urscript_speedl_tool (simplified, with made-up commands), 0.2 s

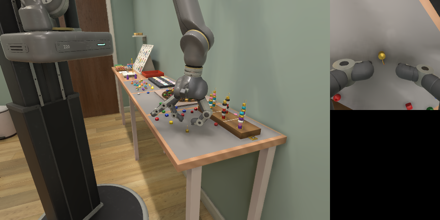R 73 295 630, -9 99 5, -89 -10 44, 28, tips 0 -27 158, 30 124 157, 0 25 160, -30 124 157. Base. Camera 1138, -1 36 93, 100 3 0

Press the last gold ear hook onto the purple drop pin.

speedl(in_tool([-0.001, 0.003, 0.012, 0.00, 0.00, 0.00]), a=5)
rq_move(207)
set_thumb([0.000, 0.000, 0.000])
set_index([0.000, 0.000, 0.000])
set_middle([0.000, 0.000, 0.000])
set_ring([0.000, 0.000, 0.000])
set_base([0.000, 0.000, 0.00])
